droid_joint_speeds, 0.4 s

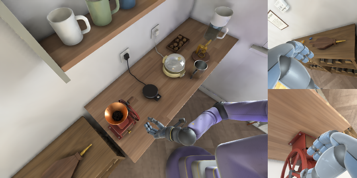R joints 12 22 -23 116 -16 -79 -95, 495 -315 162, 74 -67 -5, 28 39 -88, 32, tips 17 17 106, 26 64 107, 7 64 107. L joints 72 -4 -50 84 24 -109 54, 529 -28 353, 0 0 -100, -100 0 0, 83, tips 17 11 104, 26 -92 107, 7 -92 107. Torso joints 512. Camera 537 -139 857, 4 -48 -88, -100 2 -5

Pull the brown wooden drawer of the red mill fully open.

[0.04, -0.37, -0.06, -0.46, -0.33, 0.41, 0.74, 0.61, 0.000, 0.000, 0.000, 0.000, 0.000, 0.000, 0.000, 0.000, 0.000, 0.01, 0.00, 0.00, 0.00, 0.00, 0.00, 0.00, 0.00, 0.000, 0.000, 0.000, 0.000, 0.000, 0.000, 0.000, 0.000, 0.000, -0.002]
